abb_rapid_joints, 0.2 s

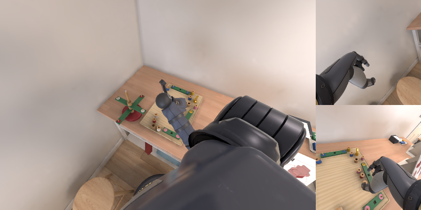R joints -7 8 6 120 -35 -110 107, 363 -409 178, 29 -16 -94, -48 -88 0, 27, tips 15 18 125, 15 76 126, 6 43 74, -10 40 66, -22 40 59. L joints 61 110 -110 135 -21 -27 102, 341 405 256, 26 0 -97, -97 0 -26, 26, tips 15 -18 124, 15 -75 126, 7 -44 74, -10 -40 66, -22 -39 60. Torso joints 879. Base. Head -40 54. Camera 106 -47 781, 45 -38 -81, -64 -77 0
T_ROB_R: MoveAbsJ [-6.8,7.6,5.7,119.6,-35.2,-109.5,106.8], vmax, fine, tool0;
T_ROB_R: g_MoveTo 26.9;
T_ROB_R: Set_thumb [14.8,17.9,124.7];
T_ROB_R: Set_index [14.8,76.1,126.0];
T_ROB_R: Set_middle [6.4,43.4,74.0];
T_ROB_R: Set_ring [-9.6,39.7,65.9];
T_ROB_R: Set_little [-21.6,39.5,59.0];
T_ROB_L: MoveAbsJ [61.3,109.5,-109.6,135.3,-20.8,-27.2,102.3], vmax, fine, tool0;
T_ROB_L: g_MoveTo 26.3;
T_ROB_L: Set_thumb [15.1,-18.4,124.4];
T_ROB_L: Set_index [14.6,-75.5,125.6];
T_ROB_L: Set_middle [6.5,-43.8,74.3];
T_ROB_L: Set_ring [-10.0,-39.9,65.8];
T_ROB_L: Set_little [-21.7,-38.9,59.8];
Set_torso [879.0];
Set_base [0.0,0.0,0.0];
Set_head [-40.0,54.0];

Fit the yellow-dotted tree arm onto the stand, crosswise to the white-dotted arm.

T_ROB_R: MoveAbsJ [-6.6,5.0,10.7,113.7,-37.2,-111.1,115.1], vmax, fine, tool0;
T_ROB_R: g_MoveTo 27.3;
T_ROB_R: Set_thumb [14.9,17.8,124.7];
T_ROB_R: Set_index [14.7,75.9,125.9];
T_ROB_R: Set_middle [6.4,43.3,73.6];
T_ROB_R: Set_ring [-9.6,39.9,65.4];
T_ROB_R: Set_little [-21.5,39.5,59.1];
T_ROB_L: MoveAbsJ [61.4,109.4,-109.8,135.3,-21.0,-27.3,102.5], vmax, fine, tool0;
T_ROB_L: Set_thumb [15.0,-18.5,124.3];
T_ROB_L: Set_index [14.5,-75.2,125.6];
T_ROB_L: Set_middle [6.5,-44.0,73.8];
T_ROB_L: Set_little [-21.4,-38.8,59.8];
Set_torso [879.9];
Set_head [-39.9,53.9];
